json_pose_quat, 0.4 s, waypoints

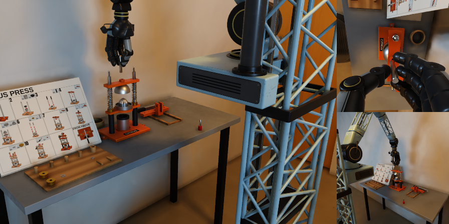R 650 77 340, 5 1 -100, 100 0 5, 8, tips 0 -15 176, 30 9 177, 0 16 179, -30 7 178. Base. Camera -519 963 629, 66 -67 -34, -71 -71 1
{"arm": {"position": [0.650, 0.077, 0.340], "rotation": [0.016, 0.708, 0.706, 0.023], "gripper": 0.008, "thumb": [0.000, -0.015, 0.176], "index": [0.030, 0.009, 0.177], "middle": [0.000, 0.016, 0.179], "ring": [-0.030, 0.007, 0.178]}, "base": [0.000, 0.000, 0.000]}

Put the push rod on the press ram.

{"arm": {"position": [0.656, 0.069, 0.319], "rotation": [0.019, 0.707, 0.706, 0.023], "gripper": 0.000, "thumb": [0.000, -0.011, 0.175], "middle": [0.000, 0.009, 0.176]}}
